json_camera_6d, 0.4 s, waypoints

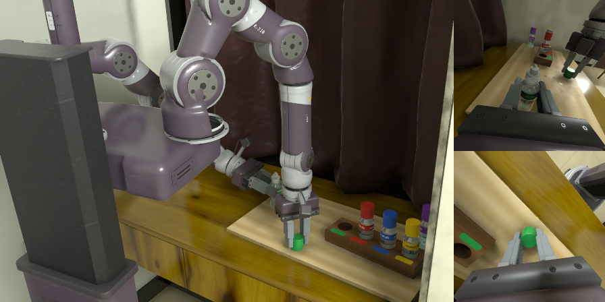R 172 218 1248, 6 91 41, -96 16 -23, 29. L 140 106 1424, 81 42 -40, -56 38 -74, 33. Base. Camera 770, -6 -91 -42
{"right": {"position": [0.172, 0.218, 1.248], "rotation": [0.275, 0.378, -0.884, -0.960, 0.162, -0.229], "gripper": 0.029}, "left": {"position": [0.140, 0.106, 1.424], "rotation": [0.159, -0.824, -0.544, -0.563, 0.377, -0.735], "gripper": 0.033}, "base": [0.000, 0.000, 0.000]}

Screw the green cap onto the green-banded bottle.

{"right": {"position": [0.169, 0.187, 1.247], "rotation": [0.403, 0.344, -0.848, -0.915, 0.183, -0.360], "gripper": 0.024}, "left": {"position": [0.140, 0.106, 1.424], "rotation": [0.158, -0.825, -0.543, -0.563, 0.377, -0.735], "gripper": 0.031}, "base": [0.000, 0.000, 0.000]}
